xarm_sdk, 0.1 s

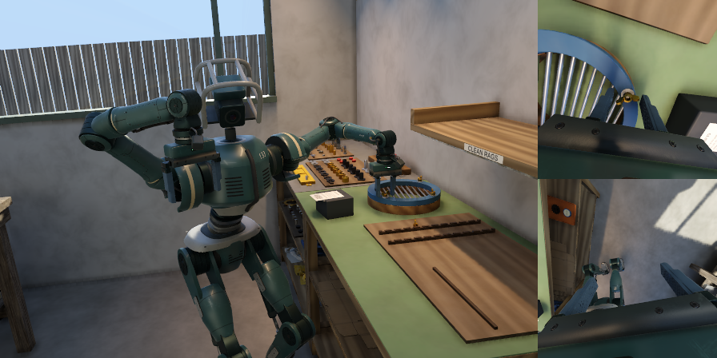R 383 -323 315, 0 0 -100, 0 -100 0, 110. L 272 514 76, 1 0 -100, -46 -89 0, 46. Base. Camera 1287 -749 623, -78 56 -28, 59 80 -7
right.set_servo_cartesian([383.2, -322.7, 315.0, 180.0, 0.0, 0.0])
right.set_gripper_position(850)
left.set_servo_cartesian([272.3, 514.4, 76.5, -180.0, -0.3, -27.7])
left.set_gripper_position(355)
base.move(0.0, 0.0, 0.0)

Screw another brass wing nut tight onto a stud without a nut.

right.set_servo_cartesian([383.2, -322.7, 314.9, 180.0, 0.0, -0.1])
left.set_servo_cartesian([272.2, 514.4, 76.6, -180.0, -0.3, 1.8])
base.move(0.1, 0.0, 0.0)
